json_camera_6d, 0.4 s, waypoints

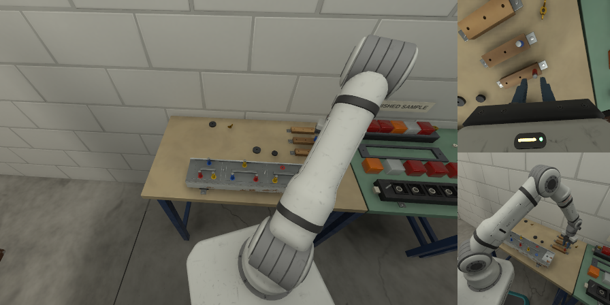R 419 -36 880, 0 63 78, 91 32 -25, 26. Base. Head -15 52. Camera 747, 0 -62 -78
{"arm": {"position": [0.419, -0.036, 0.880], "rotation": [0.405, -0.711, 0.574, 0.914, 0.316, -0.253], "gripper": 0.026}, "base": [0.000, 0.000, 0.000], "head": [-0.269, 0.901]}

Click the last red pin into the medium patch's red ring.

{"arm": {"position": [0.425, -0.036, 0.886], "rotation": [0.404, -0.715, 0.571, 0.915, 0.314, -0.254], "gripper": 0.026}, "base": [0.000, 0.000, -0.001], "head": [-0.268, 0.901]}
